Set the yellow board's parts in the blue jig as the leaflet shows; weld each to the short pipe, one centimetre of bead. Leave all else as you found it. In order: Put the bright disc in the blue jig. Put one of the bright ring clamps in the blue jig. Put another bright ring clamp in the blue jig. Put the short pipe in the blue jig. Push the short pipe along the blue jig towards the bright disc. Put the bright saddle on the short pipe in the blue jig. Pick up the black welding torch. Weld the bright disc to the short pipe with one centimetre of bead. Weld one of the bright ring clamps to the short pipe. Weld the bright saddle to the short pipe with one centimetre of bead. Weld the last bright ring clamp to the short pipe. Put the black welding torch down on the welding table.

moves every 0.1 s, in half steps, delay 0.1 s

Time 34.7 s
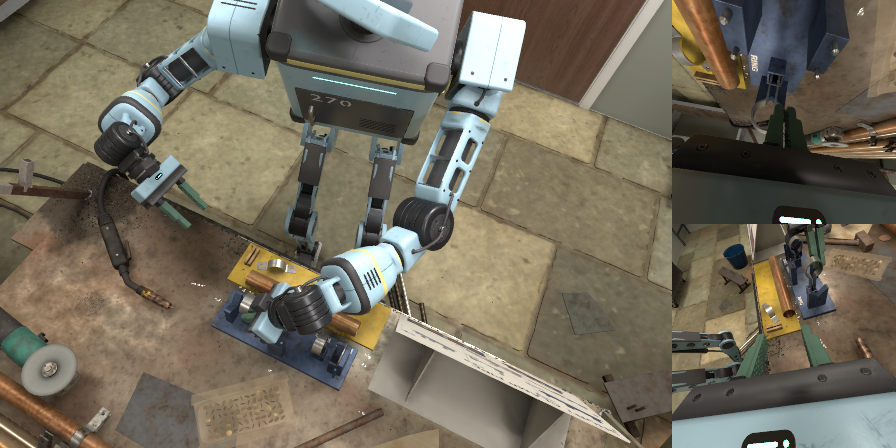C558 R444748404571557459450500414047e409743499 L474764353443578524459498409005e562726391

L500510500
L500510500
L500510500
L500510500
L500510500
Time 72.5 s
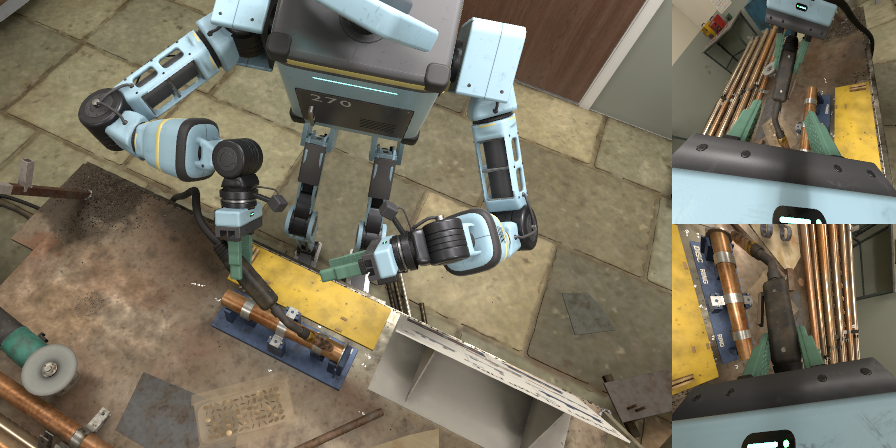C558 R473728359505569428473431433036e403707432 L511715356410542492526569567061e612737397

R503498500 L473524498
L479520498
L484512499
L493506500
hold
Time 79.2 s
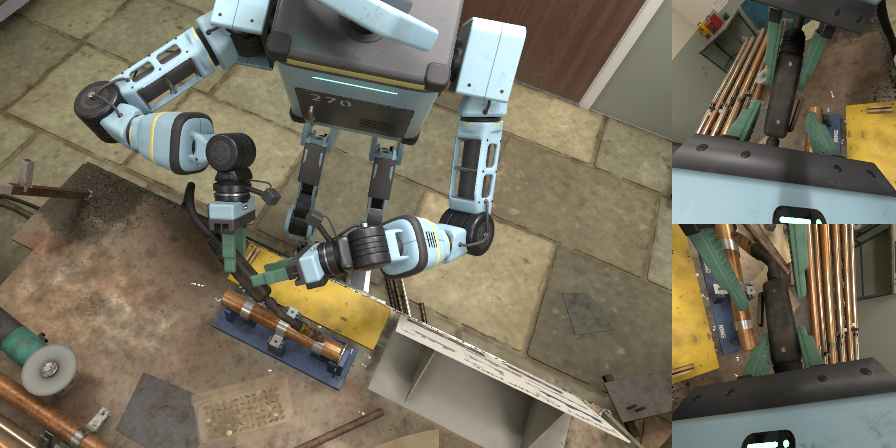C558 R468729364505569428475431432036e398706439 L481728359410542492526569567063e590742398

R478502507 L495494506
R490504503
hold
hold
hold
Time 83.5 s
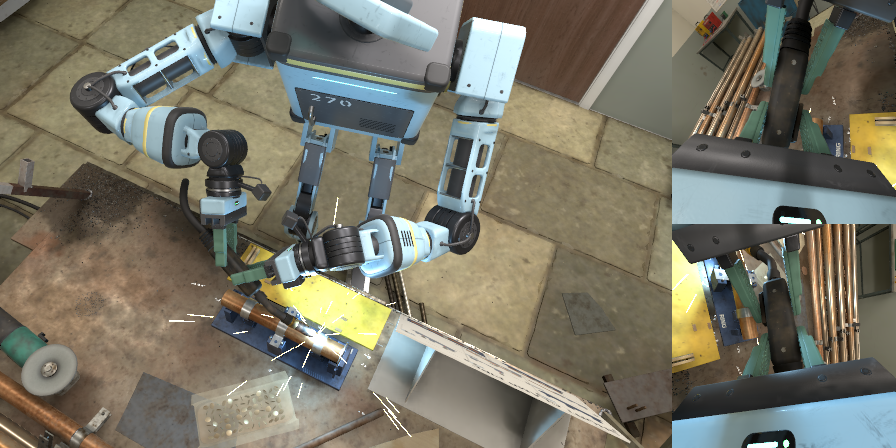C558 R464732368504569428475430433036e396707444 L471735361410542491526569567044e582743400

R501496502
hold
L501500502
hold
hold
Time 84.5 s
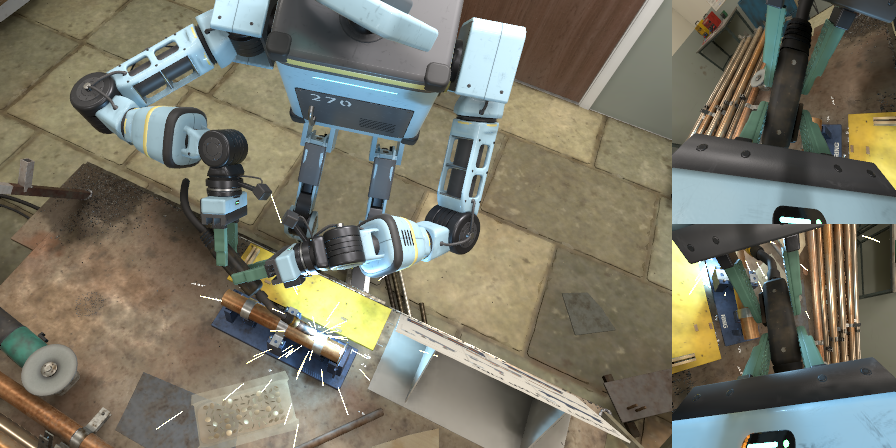C558 R465732368504569428475431432036e396707444 L471735362410542491526569568044e582744400

hold
hold
hold
hold
R500496503 L498498501
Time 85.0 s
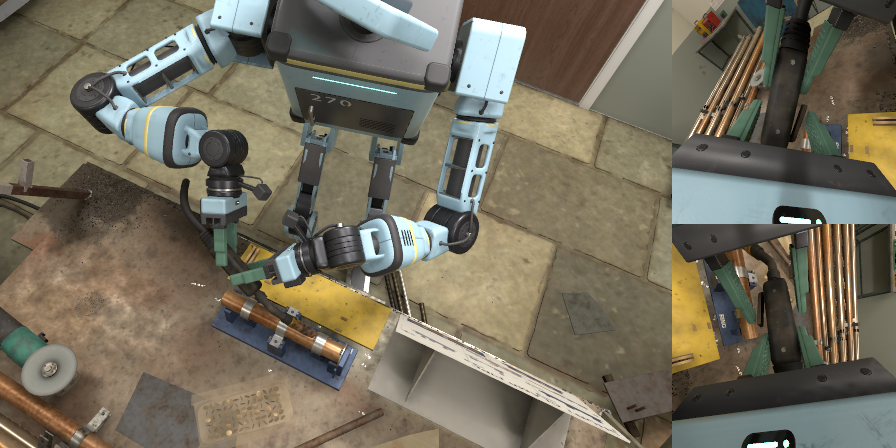C558 R464732368504569427475430433036e396707444 L471735362410543491526569568062e582744400

R492488503 L498486504
R481480504e485478516 L493476508
R467478510 L484474512
R455484514 L474478519
R446490518 L468480524
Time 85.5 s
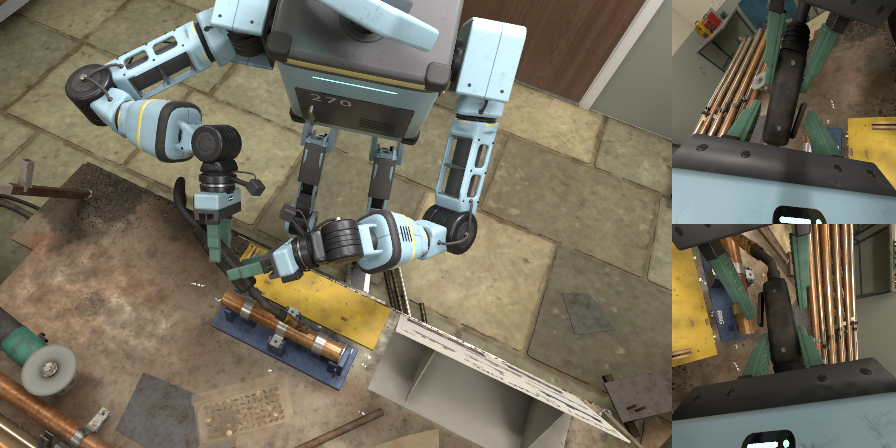C558 R460729369504569427475430433036e393704448 L469731363410543491526569568062e580742399

R442494519 L465484526
R440494520 L470488523
R444496519 L479492518
R461500514 L487496510
R479502508
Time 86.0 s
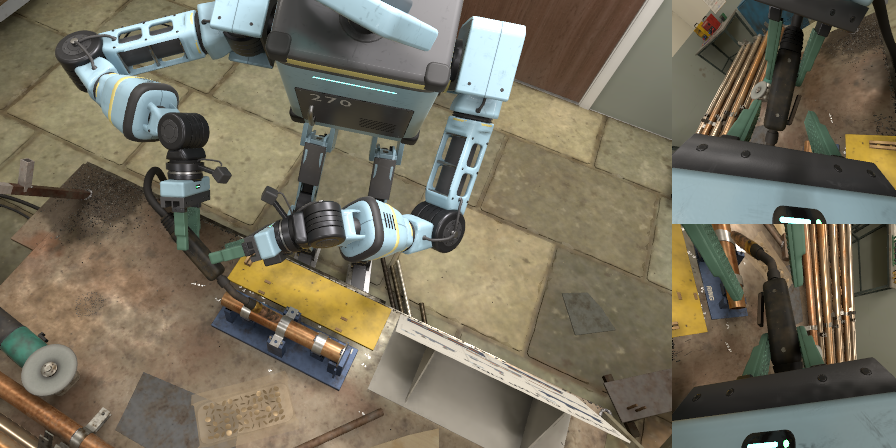C558 R444728375504569427475430433036e385697468 L461727370410543491526569568062e572741400

R490502503 L500498500
hold
R498498501
hold
hold
hold
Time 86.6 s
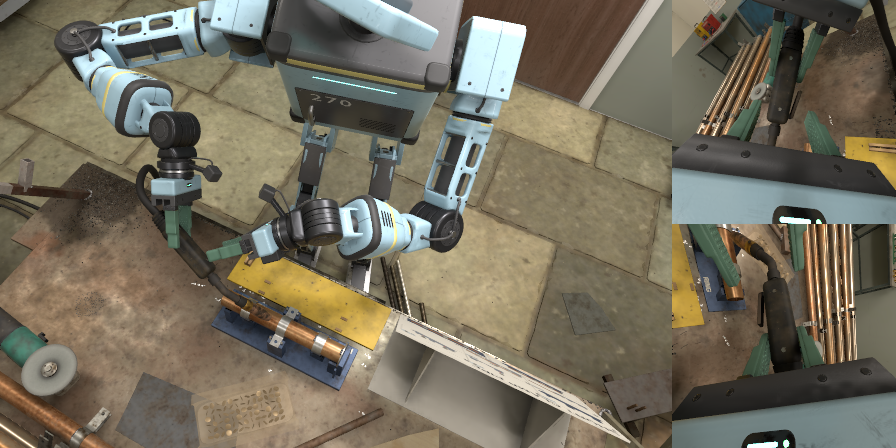C558 R442729375504569427475430433036e385696469 L460727370410543491526569568062e572741400

hold
R504500499 L493510500
R507502500 L483522498498500501500
R508504501 L476528495
R510504500 L475528496
R509504498 L476520498
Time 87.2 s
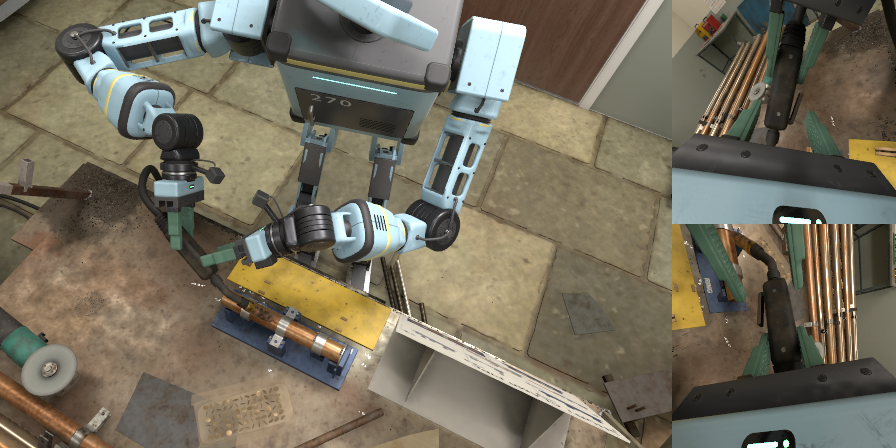C558 R443730375504569427475430433036e385697468 L456732369410542491526569567062e571741401

R509504498 L478514497
R506502501498498501500 L479508498
L482506499
L490504500
hold
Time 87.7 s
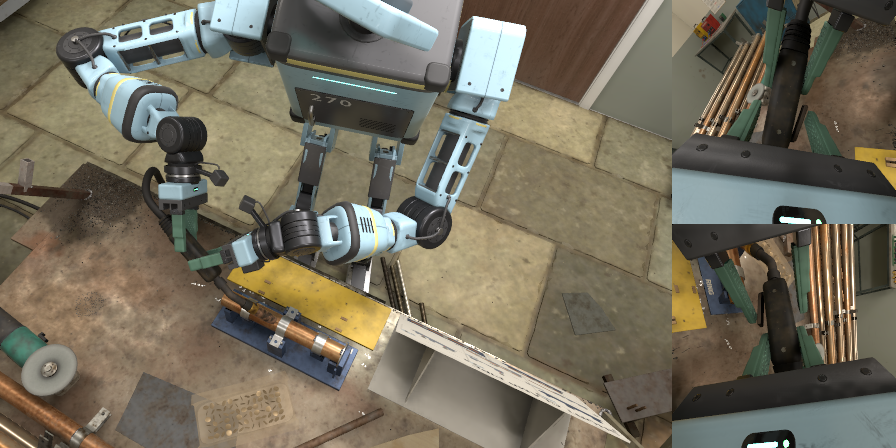C558 R444732375504568427476430433036e386699467 L451735368410542491526569567062e566740402

hold
L501500502500500500479
hold
hold
R500496500500498500500
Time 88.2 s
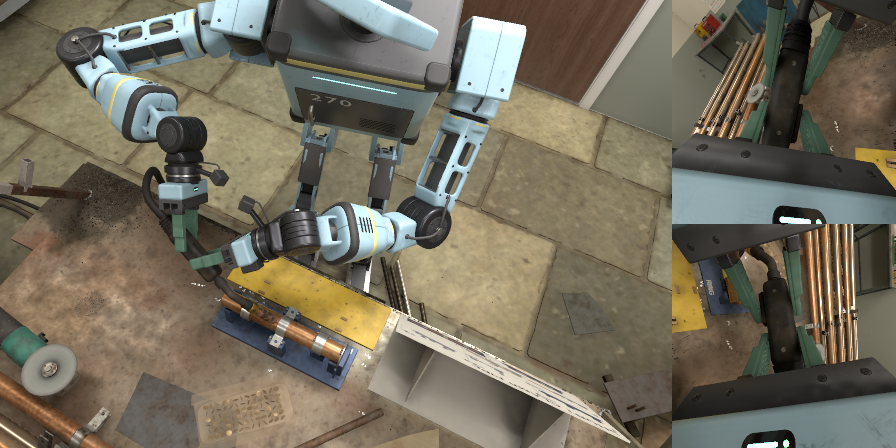C558 R444732375504568427475430433036e386699467 L450735369410542491526569567044e566741402

hold
L501500502
R500494503
R501494504 L502500503
L502500503
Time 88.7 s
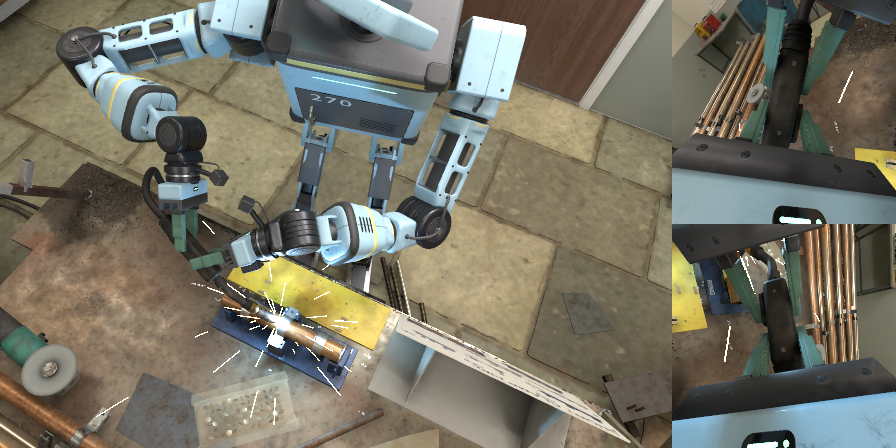C558 R444732375504569427476430433036e386698467 L450735369410542491525569567044e566741402

R502494503 L502500503
L502500503
R502496503 L502500503
L502500503
R501496504 L502500503
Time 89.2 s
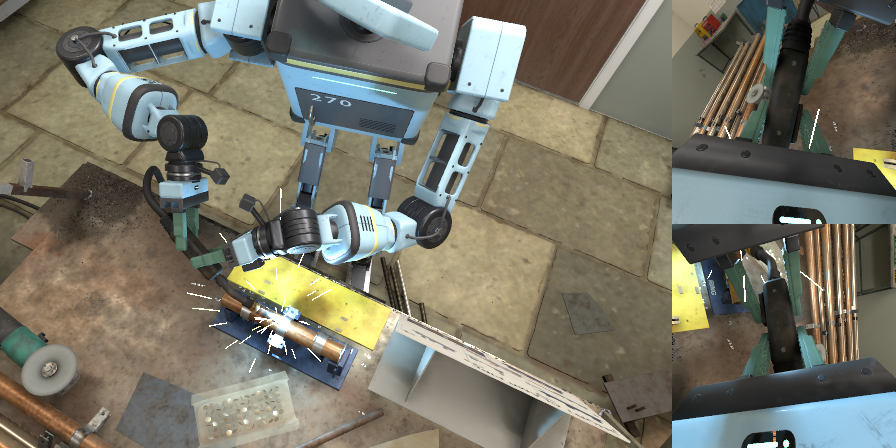C558 R445732376504569427476430433036e385698467 L451735369410542491525569567044e566741402

L502500503
R502496503 L502500503
L502502503
R502496503 L502502503
L502500503
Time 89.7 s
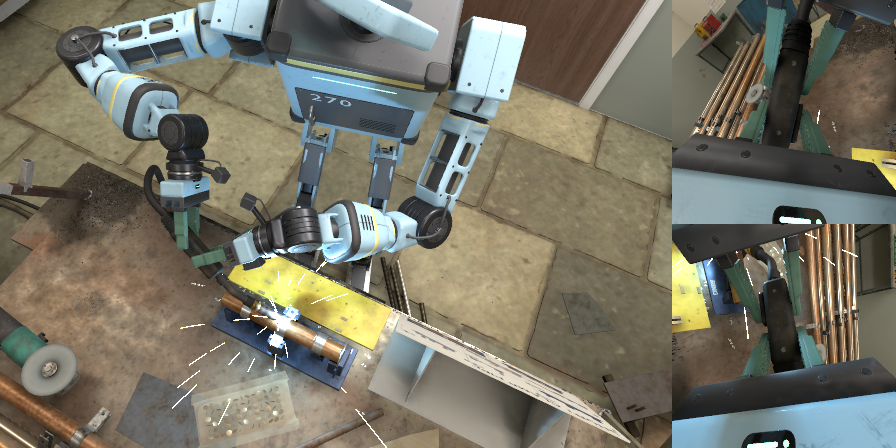C558 R445732377504569427476430433036e385698468 L451735370410542491525569567044e567741402

R501496504 L502500503
hold
L502502503
R501496502
R502496503 L502502503
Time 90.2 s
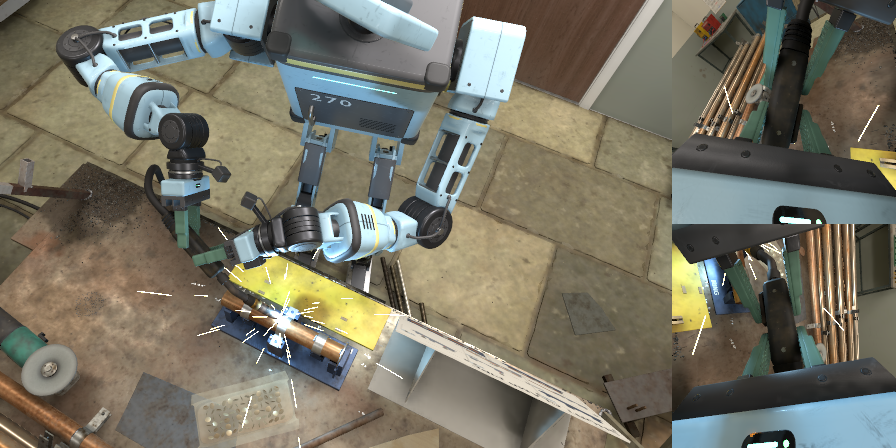C558 R445732377504569427476430433036e385698468 L451735371410542491525569567044e567742403

hold
hold
L501500502
hold
hold
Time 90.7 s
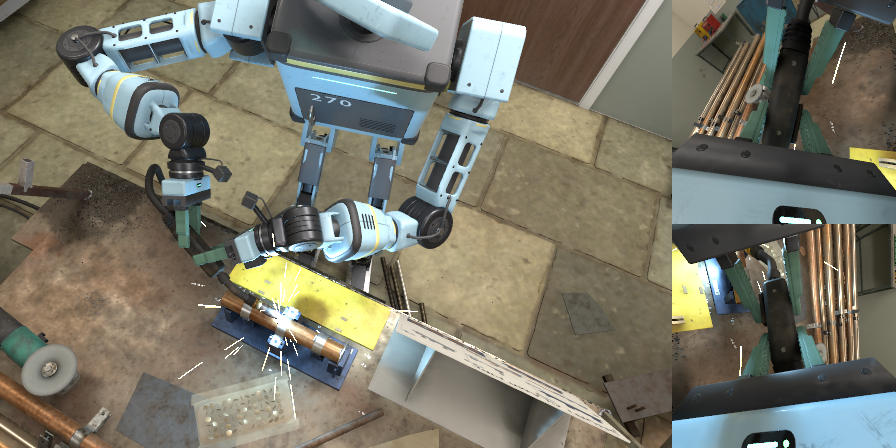C558 R446732377504569427476430433036e385698468 L452735371410542491525569567044e567742403

hold
L501500502500502500518
hold
hold
hold
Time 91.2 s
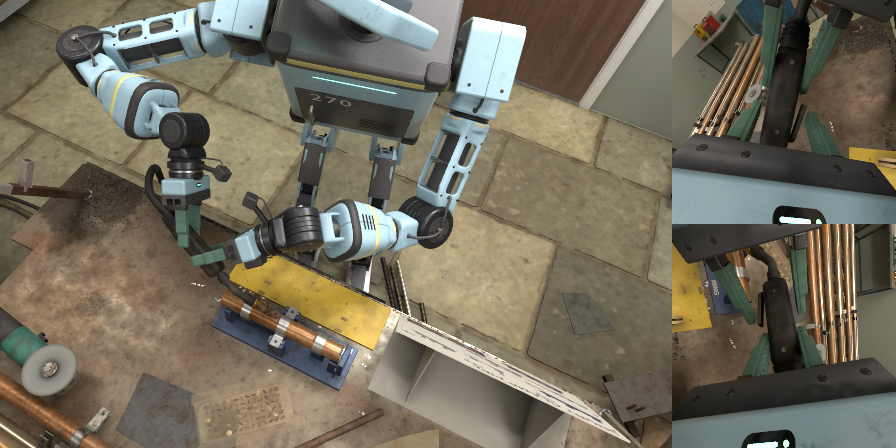C558 R446732377504568427476430433036e385698468 L452735371410542491526569567062e567742403

R500496503 L500498500
R491488504 L497488502
R481480504 L493476508
R467480510 L485472514
R455484514 L474474519e470492507
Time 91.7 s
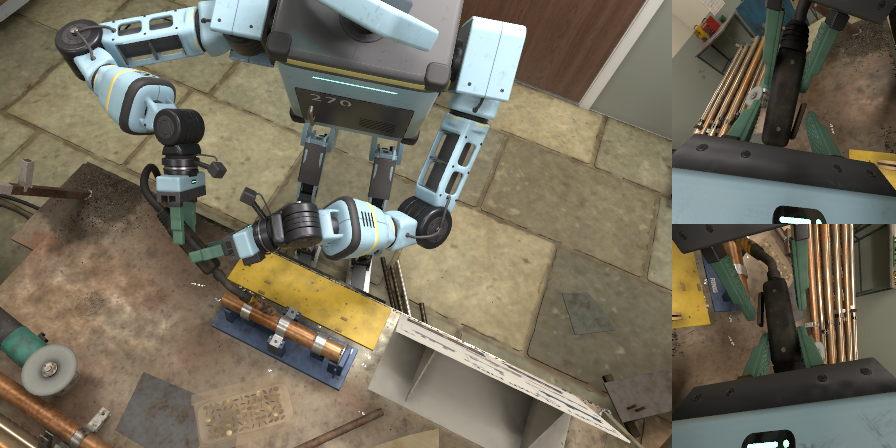C558 R443729378505568427476430433036e385696470 L451732372410542491526569567062e566741402

R448490517 L466480525
R443494521 L465486526
R440494520 L471490522
R443494518 L478490517
R461500514 L487494510
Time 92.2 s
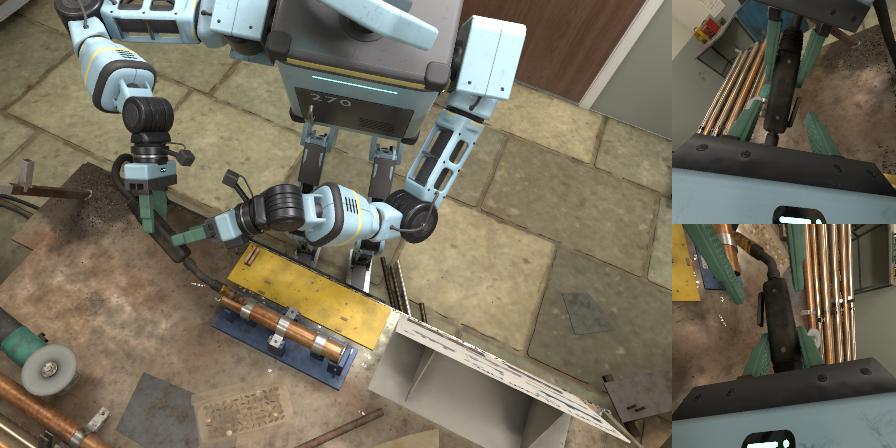C558 R427728383505568427476430433036e383688486 L442728378410542491526569567062e558739404

R479504508 L495496506e500492490
R490502503 Le508490484
L502500499
R498498501 Le504494492
hold
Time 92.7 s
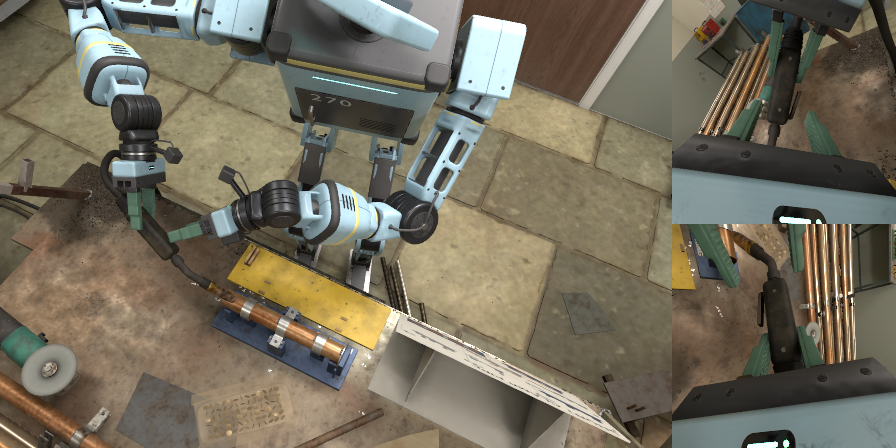C558 R423729384504568427476430433036e383685492 L441727379410542491526569567062e558737402

hold
hold
hold
R506498501 L493510498
R509502498 L486520495
R509506498 L479528496502500499500
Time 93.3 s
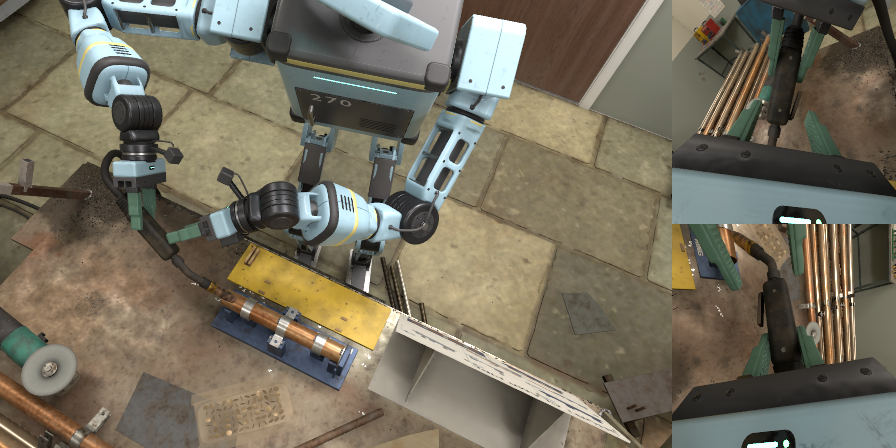C558 R423729384504568427476430433036e383685492 L440729379410542491526569567062e558736402

R509506498 L474528495
R510504500 L475520496
R510504500 L478514497e488488497
L479510498e491484492
L483508498e492486493
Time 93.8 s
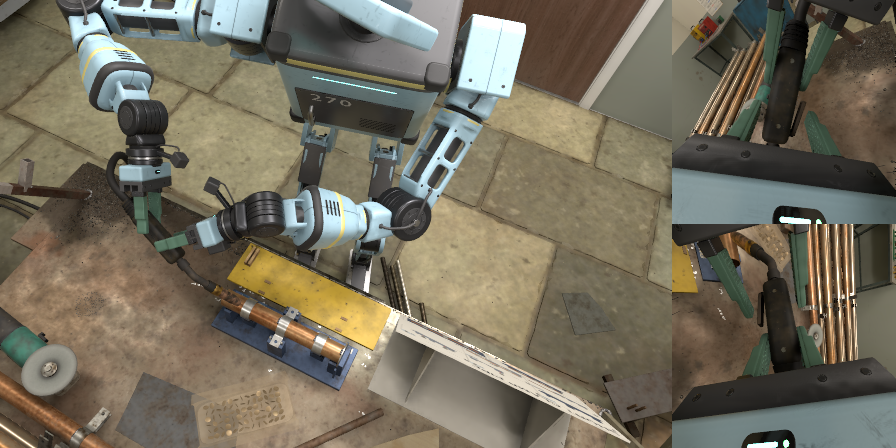C558 R425732384504568427476430433036e383686489 L433735378410543492526569568062e554735403

Le496492495
L498500501
hold
L500500500500498500479
hold
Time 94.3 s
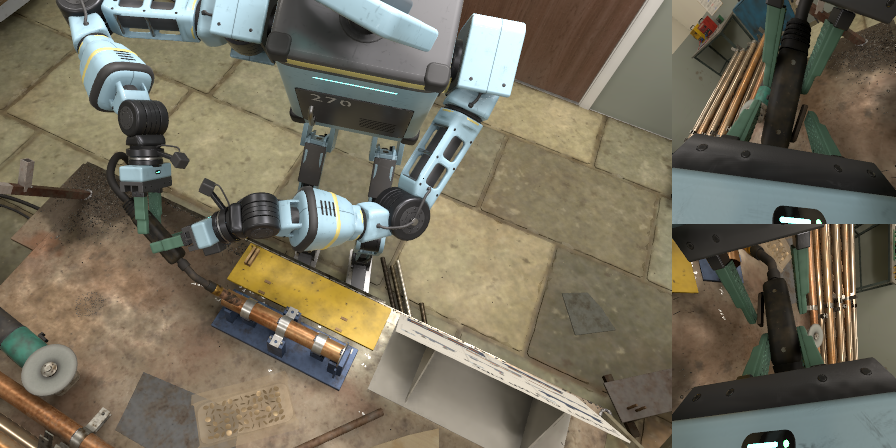C558 R425732384504569427476430433036e383686489 L431735377410543491526569568062e552733402

hold
hold
L501500502
hold
R501496502 L502498503500502500500
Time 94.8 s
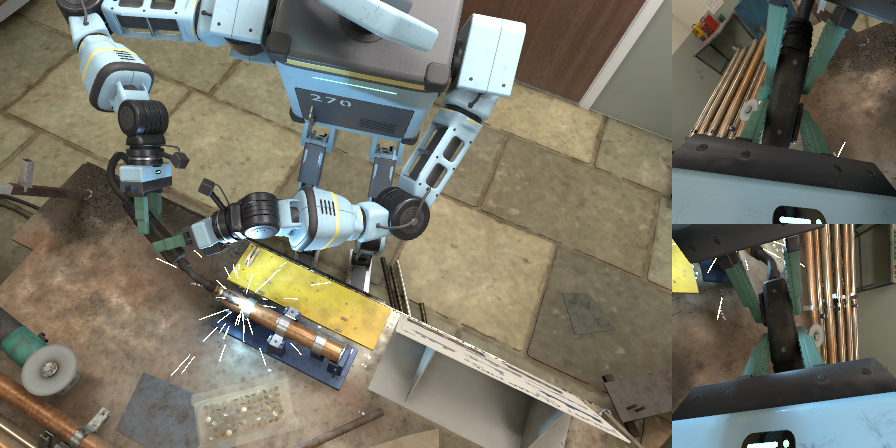C558 R425732384504569427475430433036e383686489 L431735377410542491525569568044e552733402

hold
R502496503 L501500504
R501496504 L502500506
hold
R501496502 L502500503
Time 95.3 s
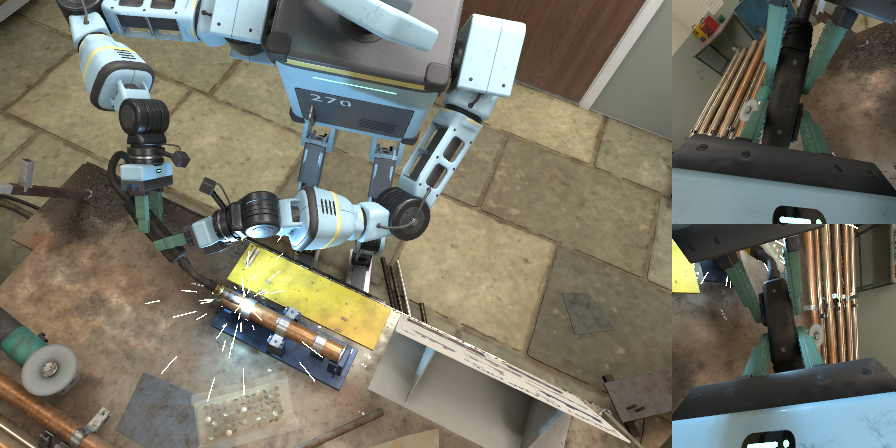C558 R426732385504569427475430433036e383686490 L432735378410542491525569568044e553733402

R502496503 L502500503
L504500505
R502496503
L502500503
R501496502 L502500503
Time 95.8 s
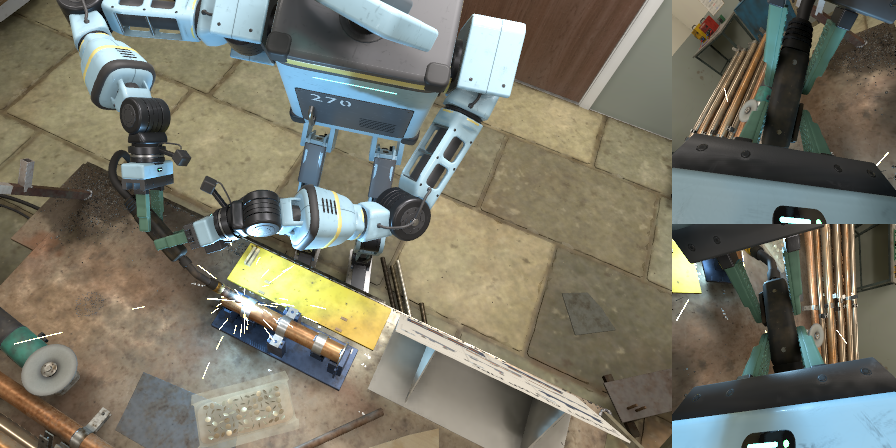C558 R426731385504569427475430433036e383686490 L432735379410542491525569568044e553734402

R501498502 L501500504
R502498503 L502500506
hold
R501496502 L502500503
R501496502 L502500503
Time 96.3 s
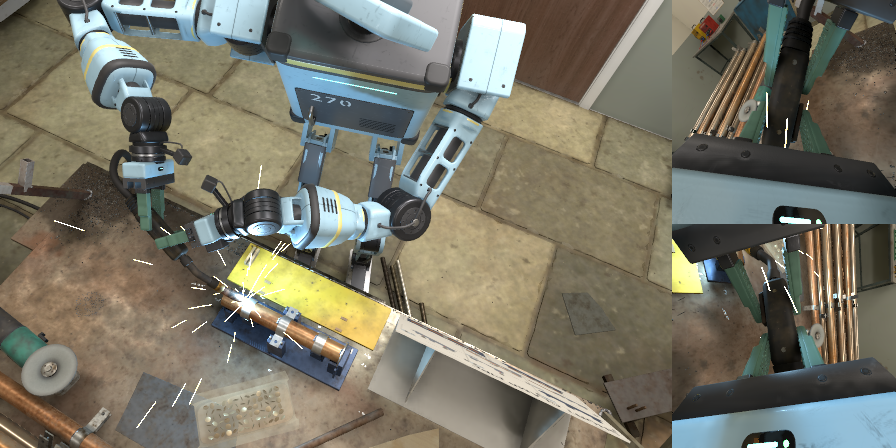C558 R426732386504569427475430433036e383686491 L432735379410542491525569568044e553734402

R501498502 L502500503
R501498502 L502502503
hold
R501496502 L502500503
hold
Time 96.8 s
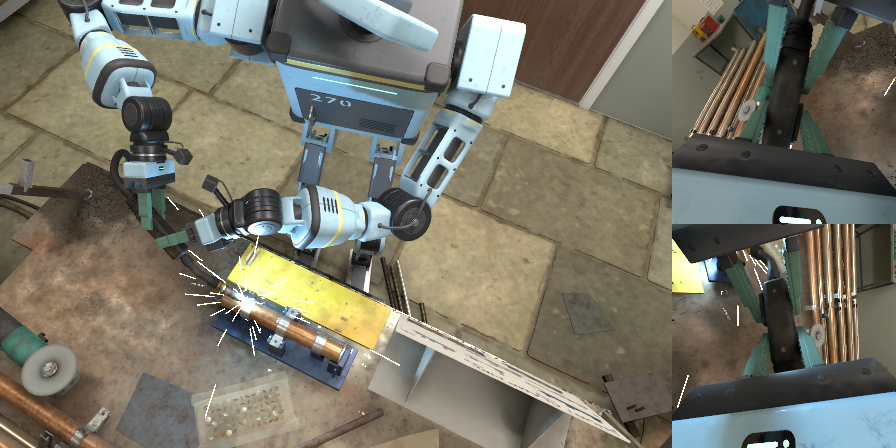C558 R427732386504569427475430433036e383685491 L432735380410542491525569568044e554734402

hold
hold
hold
L501500502500500500518
hold
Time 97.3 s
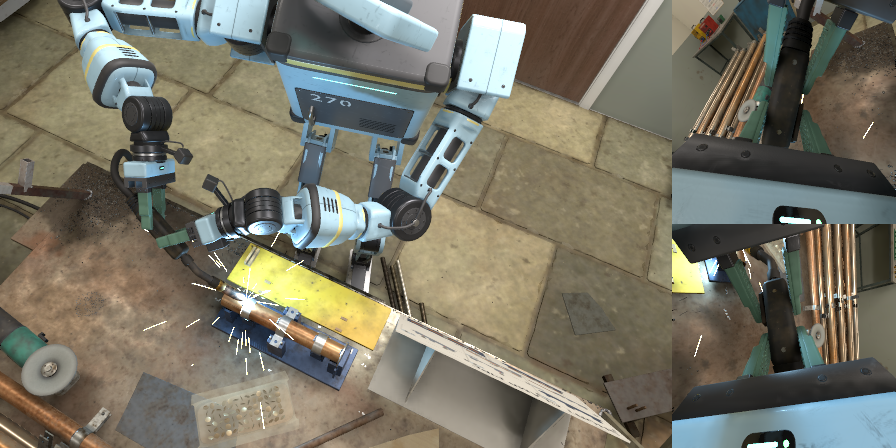C558 R427732387504569427476430433036e383685491 L433735380410542491525569568044e554735403

hold
L501498502499502498500
L500498500
hold
R498496501 L501498502
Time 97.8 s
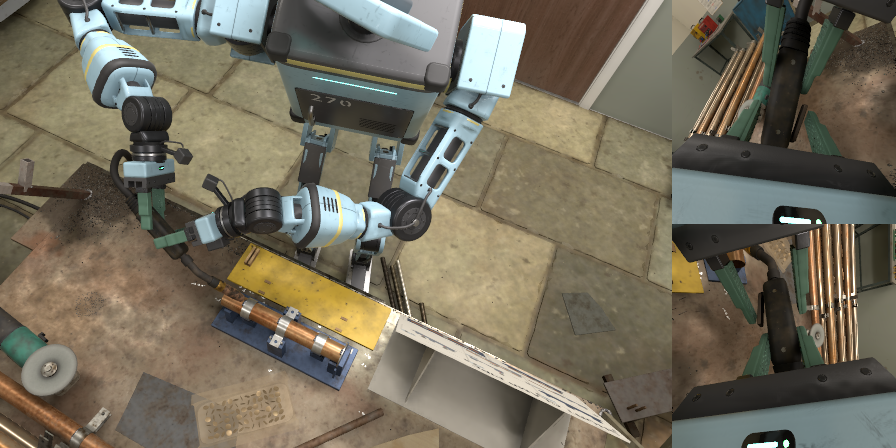C558 R427732386504569427476430433036e383685491 L433735380410543491526569568062e554734402

R491486504 L505490504
R482478506 L511480504
R478474504 L516468505
R480476503 L520462507
R487484502 L519466506
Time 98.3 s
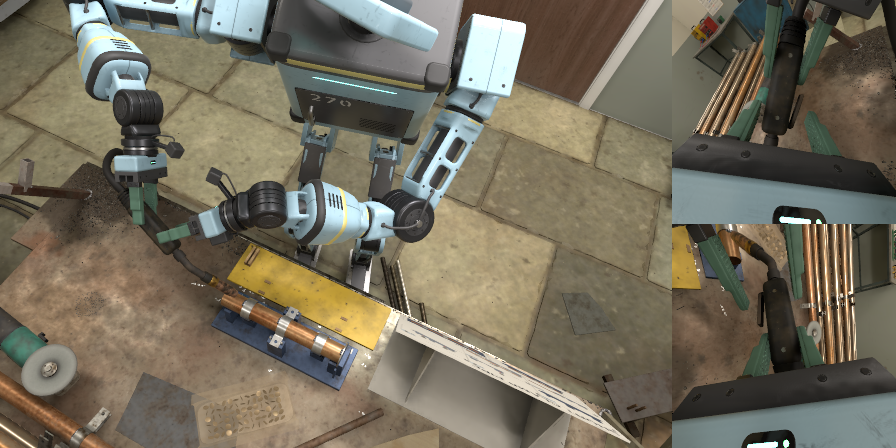C558 R423728387505568427476430433036e384683494 L435730381410543491526569568062e555734401

L514476505
R501496502 L507488502
hold
hold
R490504507500504493500 L515492504
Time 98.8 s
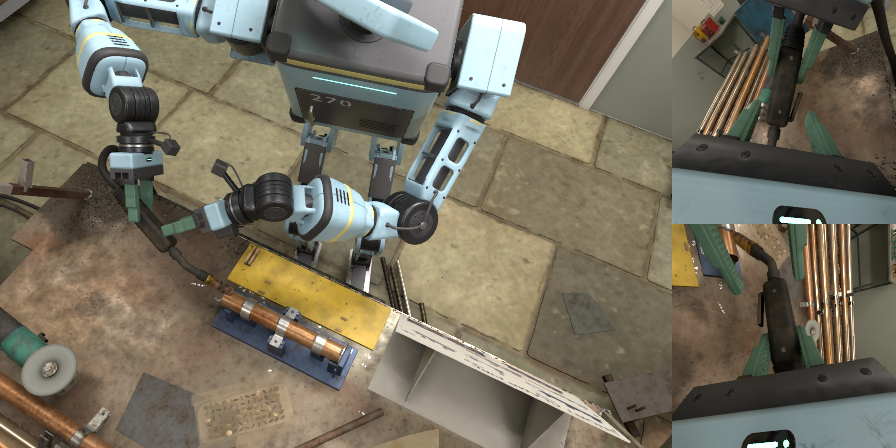C558 R421727387504568427476430433036e384682496 L438726382410543491526569568062e557733400

R478514514501512484500 L535482504
R467522520503518478500 L561476501503498500500
R464526522505520474500 L583470500506498501500
R462528523505522474500e507490532 L595472496510496500500
R460532523504522472500 L600476490516492498500
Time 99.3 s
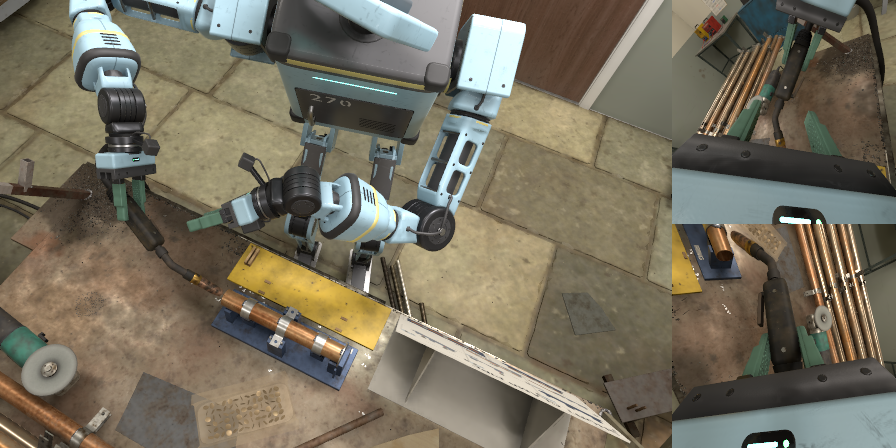C558 R414733392507569428453439436036e385678501 L453720382410542491525567570062e566736397

R460534523503522470500 L600482483520490497500
R461540524506522471500 L600486477522490499500e568514497
R461542524507522472500 L602488476524488499500e568514501
R462546523504522472500 L602490476526488498500e570508503
R462552523504522472500 L601490474526488498500
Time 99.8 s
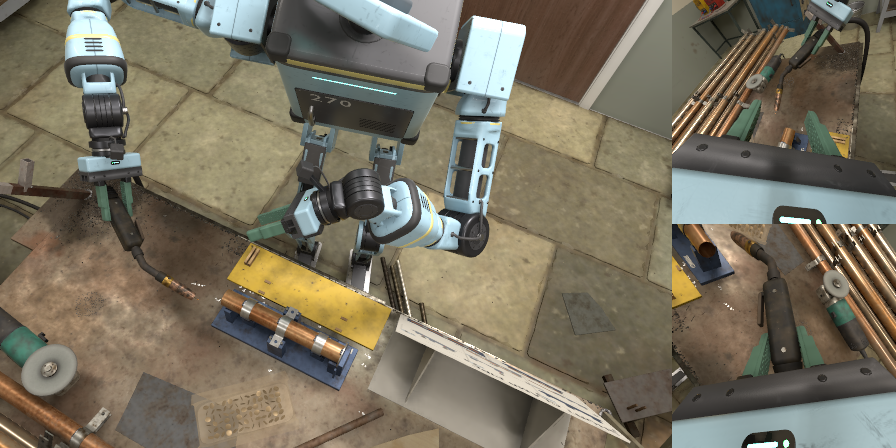C558 R403744398510570429426458448036e387676507 L481715377411545490517551584062e586739395

R461558522505522474500 L601490474523486498500
R466560521504520475500 L593490477522488499500
R470558520503516478500 L584492479522490499500
R470556517504516479500 L577492479519490498500
R474554515503516480500 L570492483516492498500
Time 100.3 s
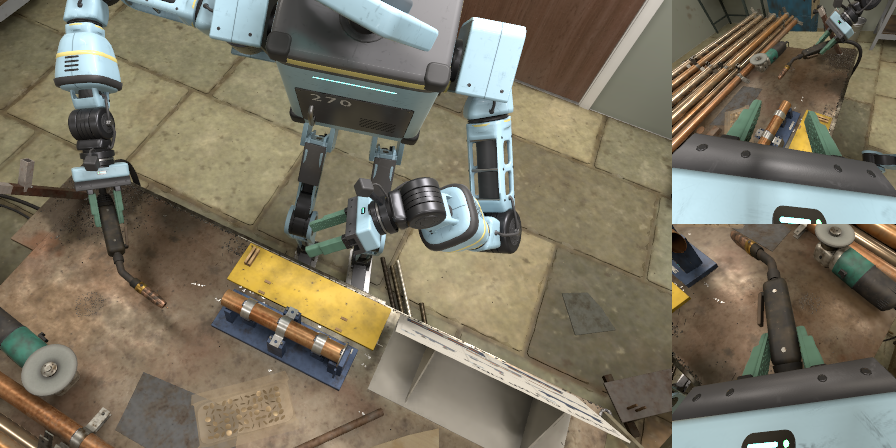C558 R393761404514570429409480463036e386677505 L507712370413548490507532594062e605739397

R475552516503514480500 L565492483516492498500
R478552517502512483500 L568492484517492500500e541496512
R481548512501512484500 L574492482517492500500e544494515
R484548509502510486500 L578492481519490498500e548490514
R489544506501506492500 L584492479520488497500
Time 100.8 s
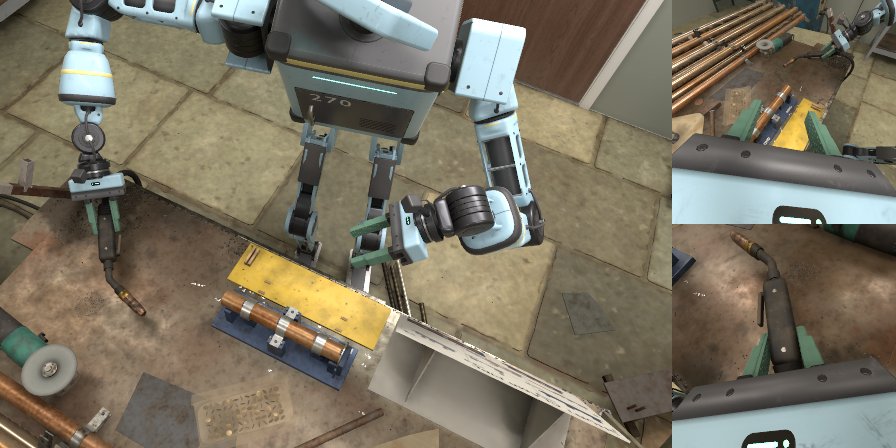C558 R387777407516569429403497475036e386686503 L526710365414551491500517599062e618737400

R498538504499502496500 L589492478522488499500
R498520501 L577490482517492500500
R500504500 L555494486513494498500
L530496493507496500500
hold
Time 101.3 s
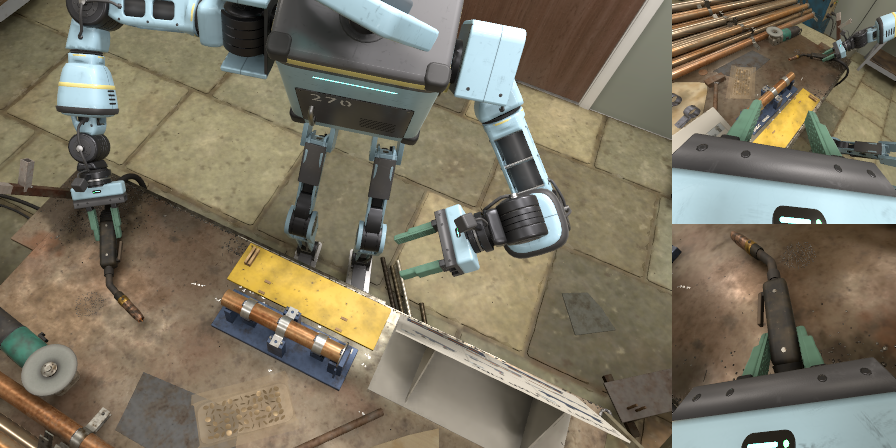C558 R386784408517569430403500477036e385691499 L546708361416553492491500600062e631733404

hold
hold
R501494502497502500500
hold
R500496500499500498500
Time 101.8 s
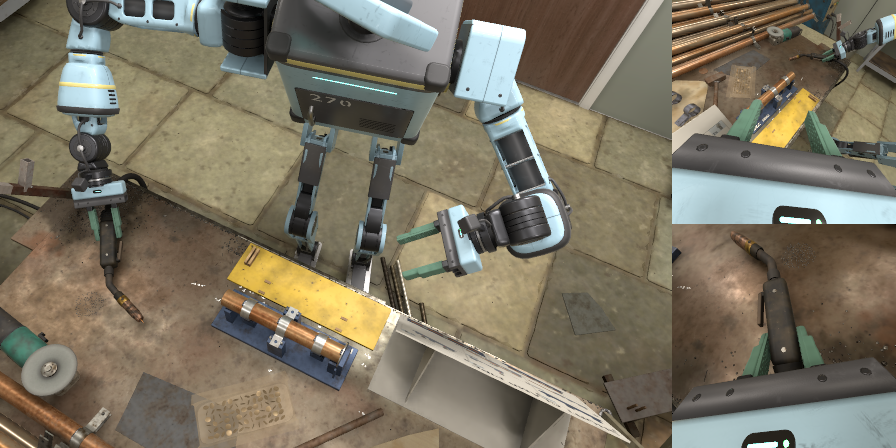C558 R386784408516569429403499478036e385691500 L546708361416553492491500600062e631733404

hold
hold
hold
R501498502
R501502502
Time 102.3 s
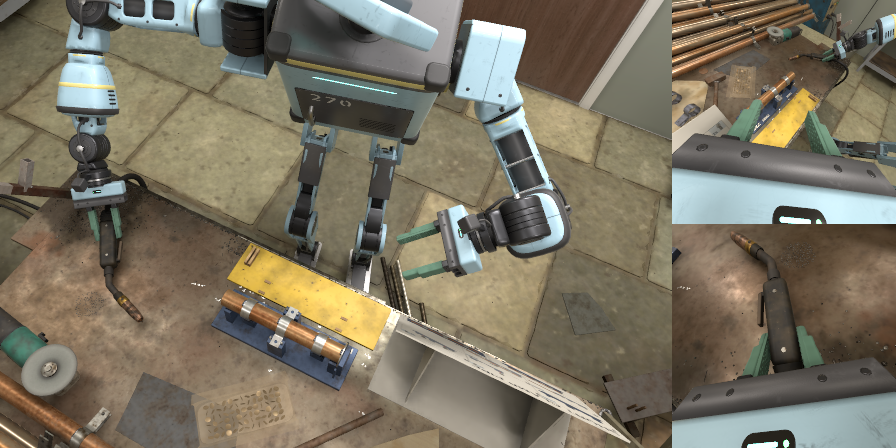C558 R386784408516569429403500477036e385691500 L546708361416553492491500600062e631733404

R500506500
R500508500
R500506503497500500500
R501496502
R500496503
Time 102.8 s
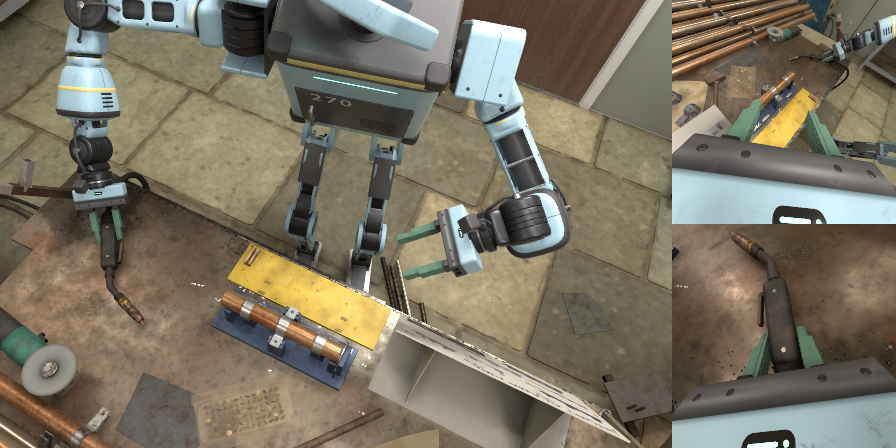C558 R386786408516568429403500478036e384690497 L546708361416553492491501600062e631733404

hold
hold
hold
hold
R500496500499500498514
R500500500500500500500
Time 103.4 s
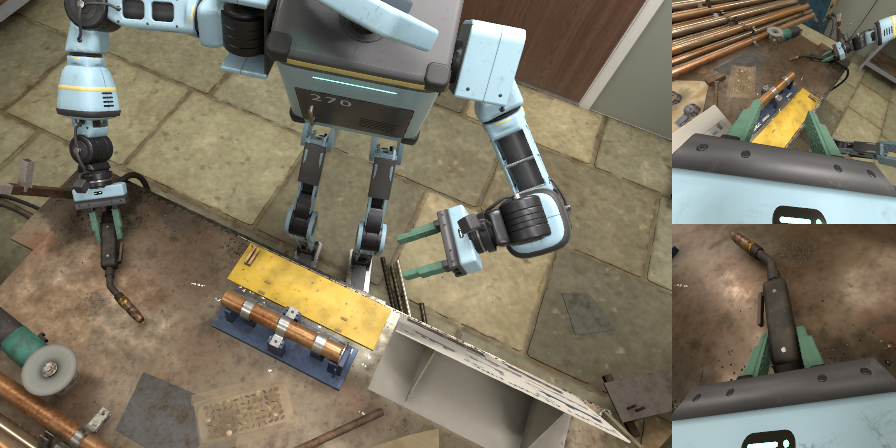C558 R386786408516568429403500478036e384690498 L546708361416553492491500600062e631733404

hold
hold
hold
R501490502
R501474502
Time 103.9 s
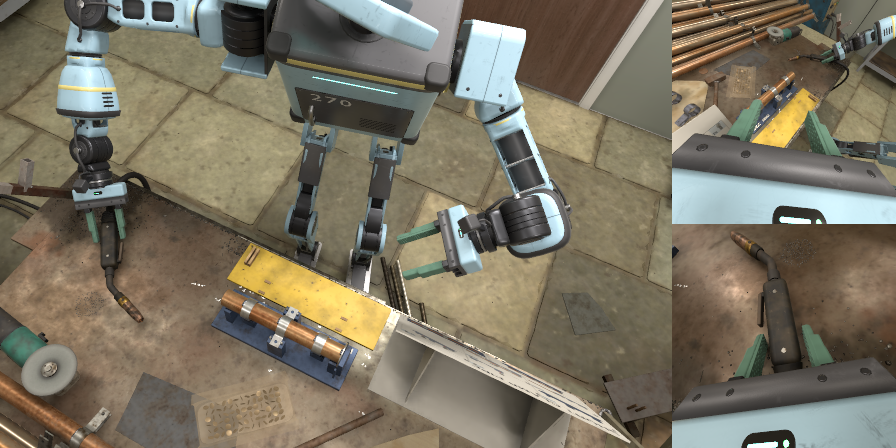C558 R386786408516568429403500477050e384690497 L546708361416553492491500600062e631733404

R500458503
R498446504
R500440503e508476534
R500430503e509468536 Le500500500
R498422504
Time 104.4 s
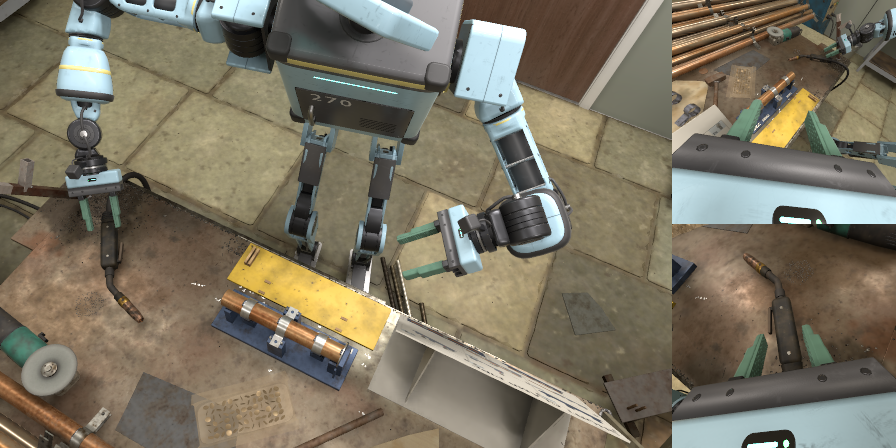C558 R385772409516568429403499478050e386686505 L546708361416553492491500600062e631733404

R501436504
R500454500
R499476498
hold
hold
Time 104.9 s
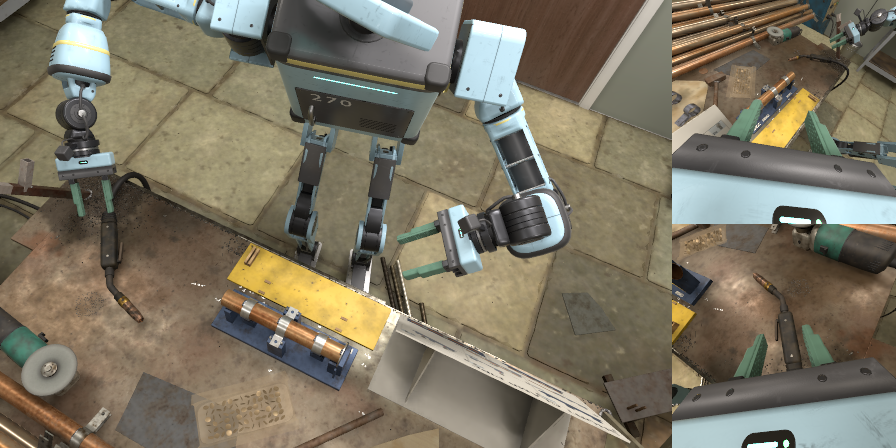C558 R385759410516569429403499477050e388678511 L546708361416553492491500600062e631733404

R500500500
hold
hold
hold
hold
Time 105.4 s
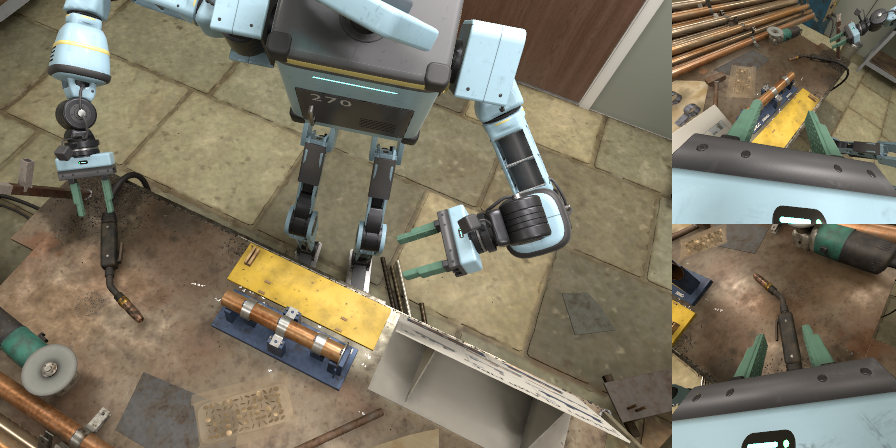C558 R385759410516568429403500477050e388678511 L546708361416553492491500600062e631733404

hold
hold
hold
hold
hold
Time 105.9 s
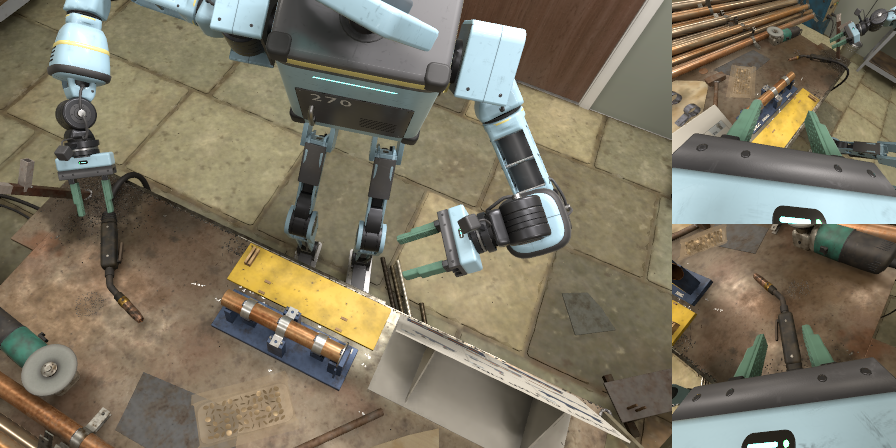C558 R385759410516568429403500477050e388678511 L546708361416553492491500600062e631733404

done
